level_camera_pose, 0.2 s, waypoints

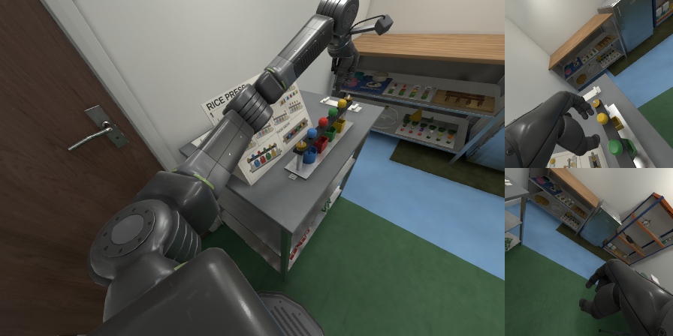R 545 148 -112, 0 100 0, 76 0 65, 12, tips 14 28 125, 15 66 126, 6 43 74, -10 41 66, -22 39 60. L 275 256 597, 2 100 0, -67 1 -74, 37, tips 15 -21 124, 24 -73 125, 6 -73 125, -10 -40 66, -22 -39 59. Base. Head 50 41. Camera 469, -9 72 69, 99 12 0
R636537222500600500576500565012t500500500i500500500m500500500r500500500l500500500 L569564399502600500433501426037t500500500i500500500m500500500r500500500l500500500 B500500500 E500500

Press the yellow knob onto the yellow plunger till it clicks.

Rl501500499 L562557393501600500433500426037t500501500i500499500r500500499l501500499 E499500
